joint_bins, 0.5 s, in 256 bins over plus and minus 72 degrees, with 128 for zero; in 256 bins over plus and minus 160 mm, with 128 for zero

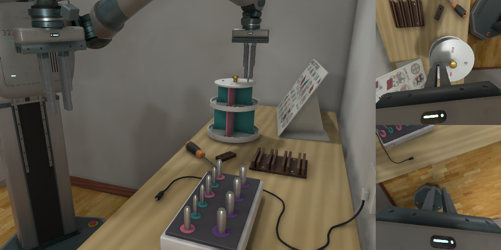R joints 100 24 -84 104 -79 98 -102, 552 -56 272, 0 0 -100, 6 -100 0, 22. L joints 119 9 106 91 61 72 34, 471 660 249, 0 0 -100, -82 -57 0, 8. Torso joints 673. Base. Camera 1252 -256 456, -74 59 -32, 63 78 -1

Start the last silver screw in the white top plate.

128 128 128 128 128 128 128 44 127 128 129 128 129 128 128 0 128 128 128 128
